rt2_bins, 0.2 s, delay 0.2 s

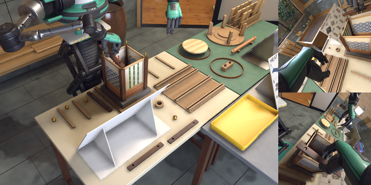R 383 -85 298, -1 1 -100, 4 100 1, 17, tips 15 26 125, 24 58 126, 6 58 126, -10 43 56, -22 42 51. L 435 254 322, 0 0 -100, -76 65 0, 24, tips 15 -27 124, 24 -66 126, 6 -66 125, -10 -41 66, -22 -39 60. Base. Camera 1241 -667 980, -55 49 -67, 66 75 1

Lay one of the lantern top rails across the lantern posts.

0 128 129 128 131 122 136 249 128 128 128 128 128 128 128 128 128 128 128 128 128 128 128 128 128 128 128 128 128 194 128 128 128 128 128 128 128 128 128 128 128 128 128 128 128 128 128 128
